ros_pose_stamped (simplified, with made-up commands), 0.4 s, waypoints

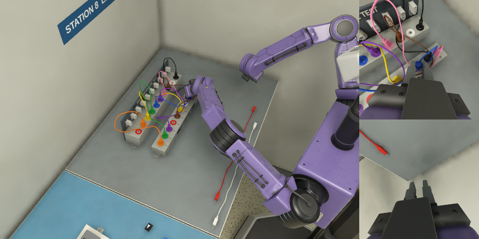R 496 -295 164, 19 -59 -79, 97 -4 26, 21. L 696 -100 96, 55 -35 -76, -55 -83 -1, 21. Base. Camera 100 775 1149, 39 -52 -76, -80 -60 0
right_pose: {position: {x: 0.4961, y: -0.2951, z: 0.1638}, orientation: {x: 0.709, y: 0.626, z: -0.131, w: 0.297}}
right_gripper: {position: 0.0206}
left_pose: {position: {x: 0.6963, y: -0.1003, z: 0.0960}, orientation: {x: 0.896, y: -0.273, z: 0.336, w: 0.096}}
left_gripper: {position: 0.0208}
base: {forward: 0.0000, left: 0.0000, turn_left: 0.000}

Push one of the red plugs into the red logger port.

right_pose: {position: {x: 0.4291, y: -0.2373, z: 0.0935}, orientation: {x: 0.588, y: 0.682, z: -0.261, w: 0.348}}
left_pose: {position: {x: 0.6237, y: -0.0266, z: 0.1870}, orientation: {x: 0.911, y: -0.343, z: 0.225, w: 0.030}}
base: {forward: -0.0002, left: 0.0000, turn_left: 0.000}
